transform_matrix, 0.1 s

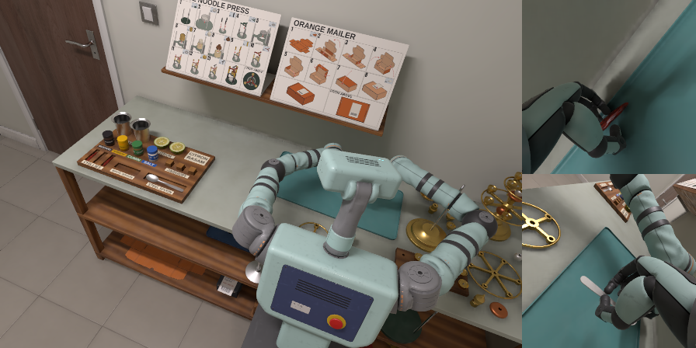R 538 -52 122, 0 0 -100, 13 99 0, 0, tips 14 29 91, 16 45 92, 5 36 55. L 737 57 7, 0 0 -100, -99 17 0, 11, tips 15 -23 91, 14 -56 92, 5 -37 62. Base. Camera -445 77 1056, 69 19 -70, 35 -93 9
right matrix: -0.992 0.127 0.003 0.538 0.127 0.992 -0.002 -0.052 -0.003 -0.001 -1.000 0.122; gripper: 0.000; thumb: 0.014 0.029 0.091; index: 0.016 0.045 0.092; middle: 0.005 0.036 0.055
left matrix: -0.165 -0.986 0.003 0.737 -0.986 0.165 -0.001 0.057 0.001 -0.004 -1.000 0.007; gripper: 0.011; thumb: 0.015 -0.023 0.091; index: 0.014 -0.056 0.092; middle: 0.005 -0.037 0.062
base: 0.000 0.000 0.000

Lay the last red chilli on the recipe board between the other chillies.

right matrix: -0.992 0.127 0.002 0.538 0.127 0.992 -0.003 -0.052 -0.003 -0.002 -1.000 0.121; thumb: 0.015 0.034 0.089; index: 0.017 0.040 0.090
left matrix: -0.165 -0.986 0.000 0.730 -0.986 0.165 -0.009 0.058 0.009 -0.001 -1.000 0.003; gripper: 0.012; thumb: 0.015 -0.022 0.091
